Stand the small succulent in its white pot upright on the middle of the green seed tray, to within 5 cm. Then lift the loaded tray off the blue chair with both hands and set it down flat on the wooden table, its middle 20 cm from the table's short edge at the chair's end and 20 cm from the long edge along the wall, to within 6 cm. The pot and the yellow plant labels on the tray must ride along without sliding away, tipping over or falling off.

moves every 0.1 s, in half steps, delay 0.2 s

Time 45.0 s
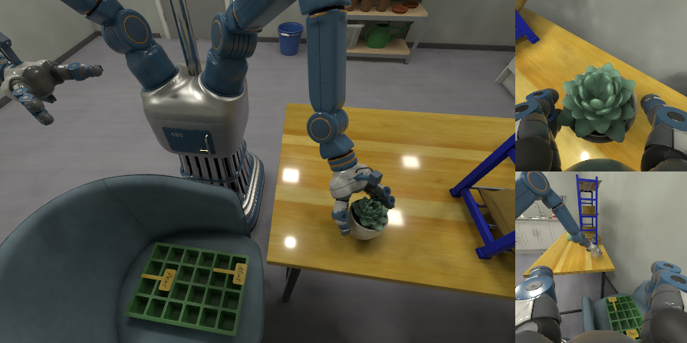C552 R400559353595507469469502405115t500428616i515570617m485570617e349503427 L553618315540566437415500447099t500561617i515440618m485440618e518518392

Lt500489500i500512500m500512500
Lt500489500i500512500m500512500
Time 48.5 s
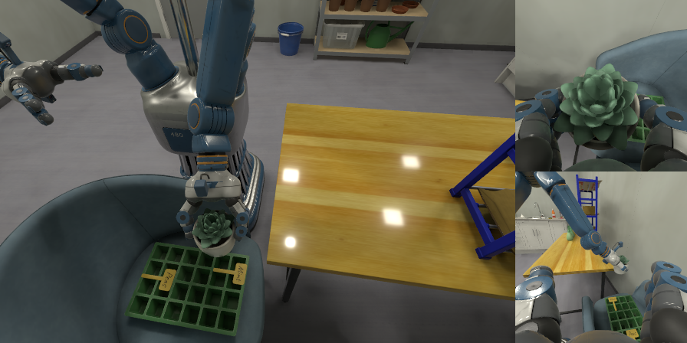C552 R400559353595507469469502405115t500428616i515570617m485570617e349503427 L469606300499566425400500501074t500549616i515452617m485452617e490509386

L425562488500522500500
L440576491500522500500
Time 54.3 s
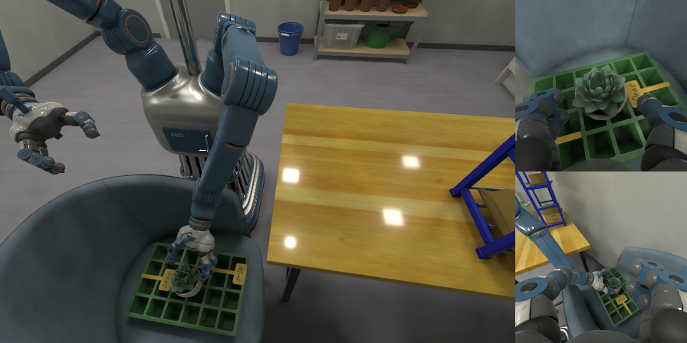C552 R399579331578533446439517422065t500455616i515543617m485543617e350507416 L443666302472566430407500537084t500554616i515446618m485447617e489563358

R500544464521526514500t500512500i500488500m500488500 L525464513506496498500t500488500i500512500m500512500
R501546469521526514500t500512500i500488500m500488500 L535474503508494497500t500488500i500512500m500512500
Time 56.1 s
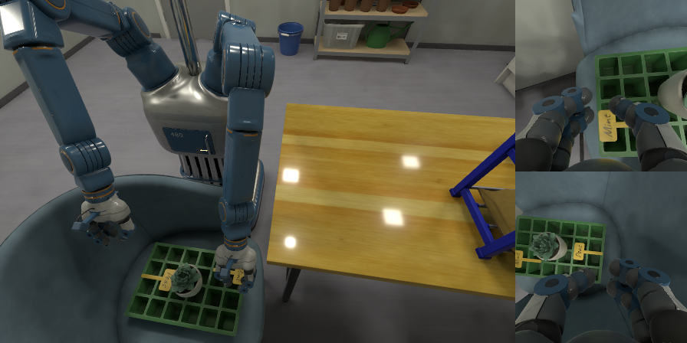C552 R401639310497591459401502512012t500483613i515517615m485517615e388528382 L477668290495584445401505516018t500521616i515480617m485480617e489555359

R502598499 L507526492502498499500
R500592497500500500500 L504522492
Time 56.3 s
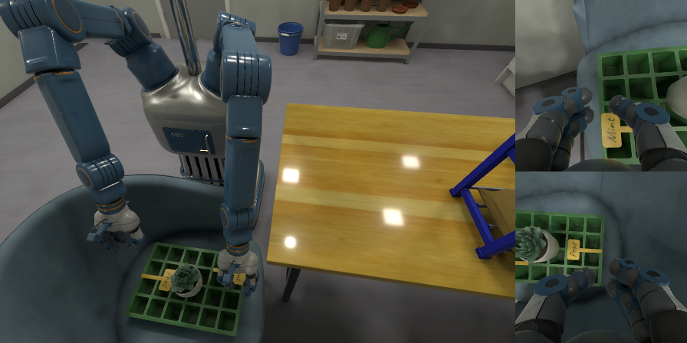C552 R402650310494592461401500515016t500480615i515519616m485519616e392536377 L478671289496584446401505515019t500522616i515480617m485480617e488559358

R498584497 L503520495
R496570498t500499500 L502518496
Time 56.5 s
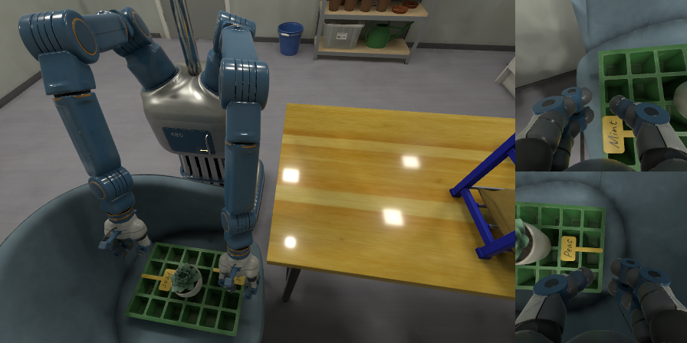C552 R402662310494592462401500515018t500479616i515520617m485520617e397545374 L478674288497585447401505515019t500522616i515480617m485480617e487562358

R497558500 L502514496
R499542498 L502512496
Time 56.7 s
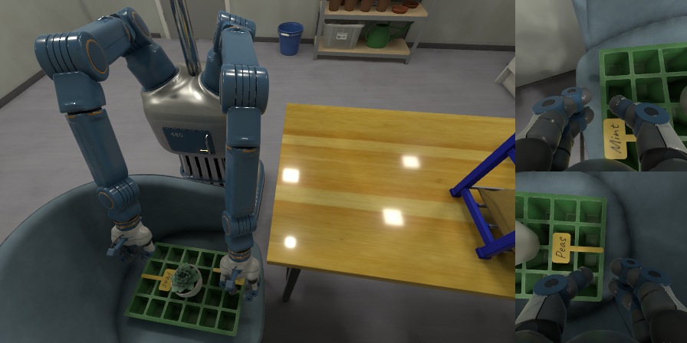C552 R401671310494592462401500515019t500479616i515520617m485520617e399553372 L479677287497585447401505515019t500522616i515480617m485480617e486565357

R499528498 L500508497
R500514500
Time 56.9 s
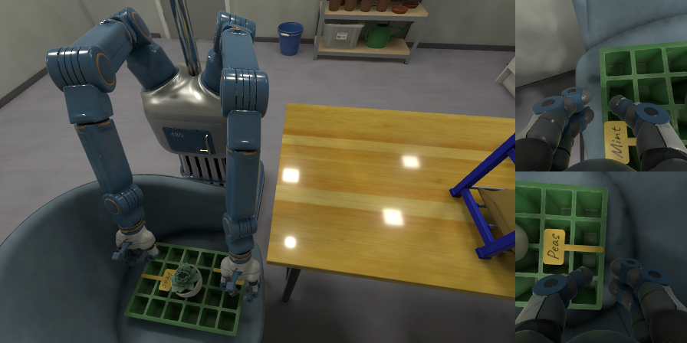C552 R401677310494592462401500515020t500478616i515520617m485520617e400559371 L479678286497585447401505515019t500522616i515480617m485480617e486567357

L500500500
hold
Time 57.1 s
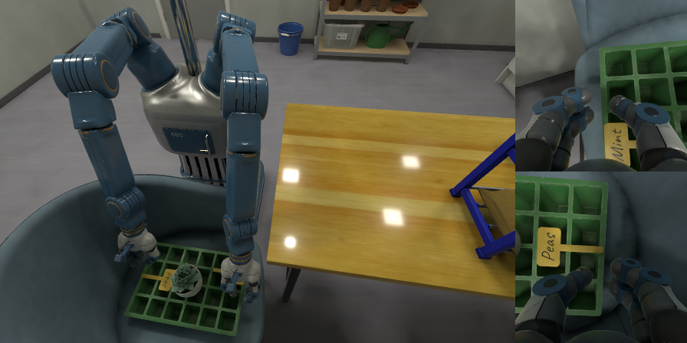C552 R401679309494592462401500515020t500478616i515520617m485520617e400563371 L479679286497585447401505515019t500522616i515480617m485480617e486568357

hold
hold
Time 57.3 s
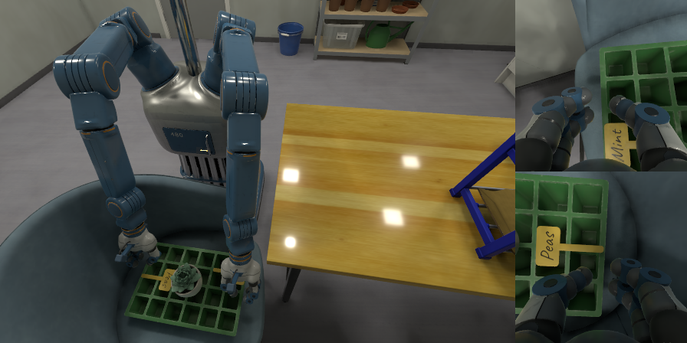C552 R401680310494592461401500515020t500478616i515520617m485520617e401563371 L479679286497585447401505515019t500522616i515480617m485480617e486568357

hold
R500498500
hold
R498498501
hold
R500498500
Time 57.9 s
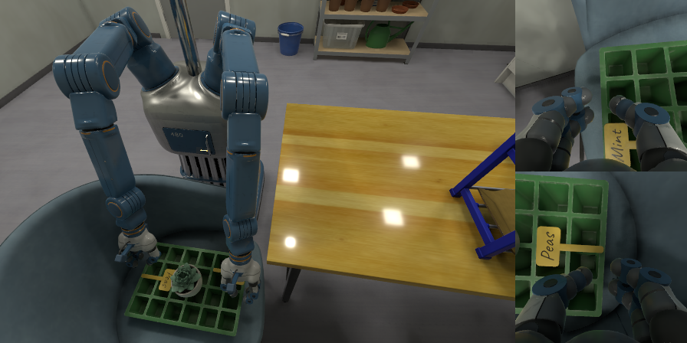C552 R401679309494592461401500515020t500478616i515520617m485520617e401563371 L479679286497585447401505515019t500522616i515480617m485480617e486568357

hold
R500506497 L500504497
R498516491 L499514488
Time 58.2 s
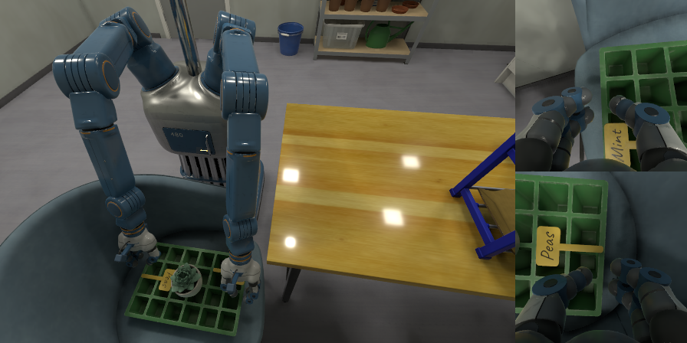C552 R401679310494592461401500515020t500478616i515520617m485520617e401563371 L479679286497585447401505515019t500522616i515480617m485480617e486568357

R497528487 L498528481
R497536487500502500500e490542497 L497534480
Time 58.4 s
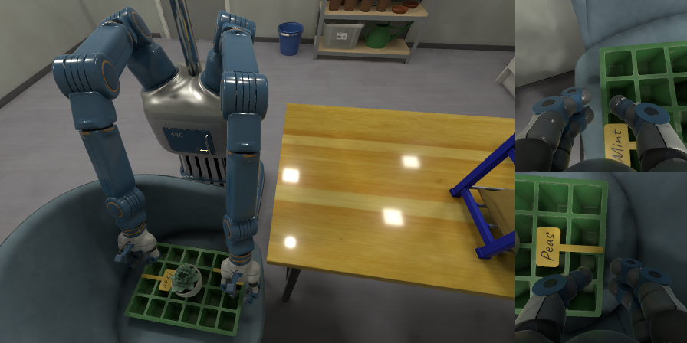C552 R401680309494592461401500515020t500478616i515520617m485520617e400564370 L479680286497584447401505515019t500522616i515480617m485480617e486569357

R500534490t500501500 L498534484t500499500i500501500m500501500
R499530493t500505498i500497499m500497499 L499530488t500495497i500504498m500504498
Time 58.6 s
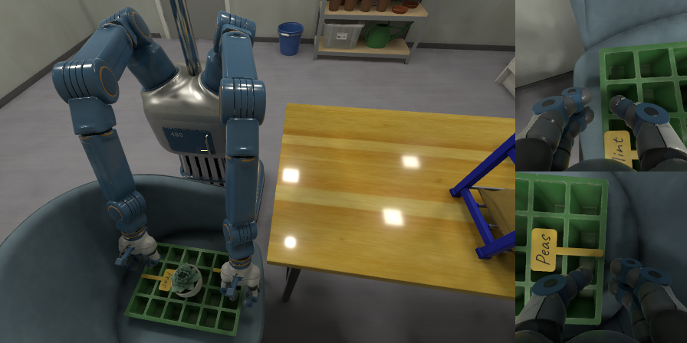C552 R401683308494592462401500515020t500478616i515520617m485520617e398567370 L479683284497585447401505515019t500522616i515480617m485480617e485573357

R499524496t500502500i500499500m500499500 L499526493t500495500i500505500m500505500
R499516496t500504500i500496500m500496500 L499518496
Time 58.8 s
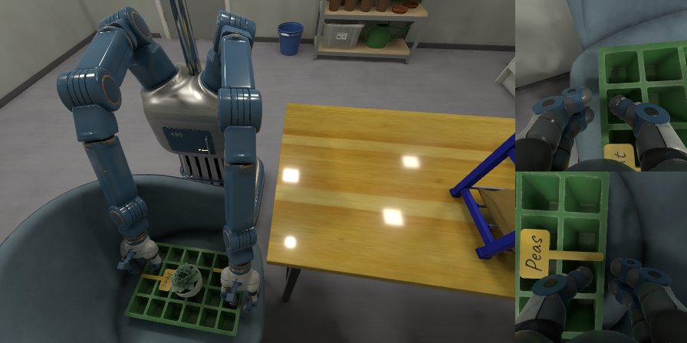C552 R401687306494592462401500515020t500478616i515520617m485520617e397572370 L478687282497585447401505515019t500522616i515480617m485480617e483579357

R500510497t500503501 L500510497t500501501i500503501m500503501
Rt500504501i500496501m500496501 Lt500503500i500505501m500505500
